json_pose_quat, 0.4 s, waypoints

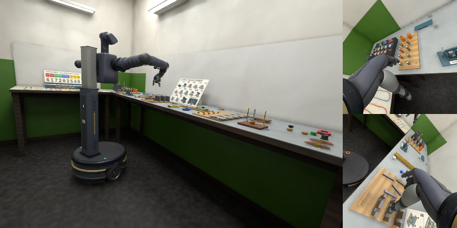R 354 -419 991, 1 3 -100, 30 95 3, 71, tips 15 -12 123, 15 105 124, 6 43 74, -10 40 66, -21 39 59. L 455 395 1027, 0 0 -100, -99 -14 0, 96, tips 15 12 123, 21 -106 124, 4 -106 125, -13 -107 122, -28 -104 102. Base. Camera -948 -1437 1025, 83 52 -19, 54 -84 8
{"right": {"position": [0.354, -0.419, 0.991], "rotation": [0.004, 0.154, 0.988, 0.015], "gripper": 0.071, "thumb": [0.015, -0.012, 0.123], "index": [0.015, 0.105, 0.124], "middle": [0.006, 0.043, 0.074], "ring": [-0.010, 0.040, 0.066], "little": [-0.021, 0.039, 0.059]}, "left": {"position": [0.455, 0.395, 1.027], "rotation": [0.001, 0.756, -0.655, 0.001], "gripper": 0.096, "thumb": [0.015, 0.012, 0.123], "index": [0.021, -0.106, 0.124], "middle": [0.004, -0.106, 0.125], "ring": [-0.013, -0.107, 0.122], "little": [-0.028, -0.104, 0.102]}, "base": [0.000, 0.000, 0.000]}

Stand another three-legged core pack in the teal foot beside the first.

{"right": {"position": [0.344, -0.456, 0.923], "rotation": [0.003, 0.154, 0.988, 0.012], "middle": [0.007, 0.043, 0.074], "little": [-0.021, 0.039, 0.058]}, "left": {"rotation": [0.001, 0.756, -0.655, 0.000]}}
